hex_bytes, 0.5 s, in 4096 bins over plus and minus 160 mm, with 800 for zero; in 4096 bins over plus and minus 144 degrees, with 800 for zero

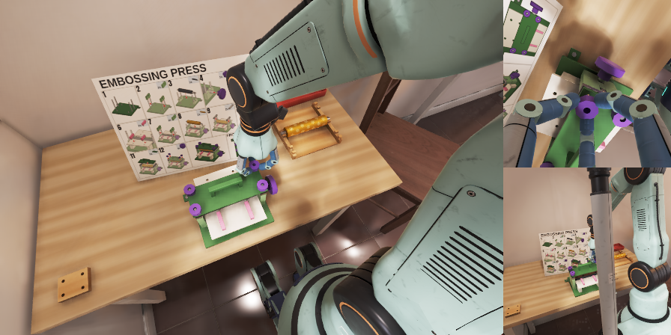R 8 503 298, 0 100 0, 31 0 -95, 21, tips 0 -18 146, 15 9 146, -17 9 146. Base. Head -22 60. Camera 642, 0 87 50, 100 0 0

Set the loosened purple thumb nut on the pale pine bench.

7FD8096D68018007FEF4C800800800800800800800800800800800800800800
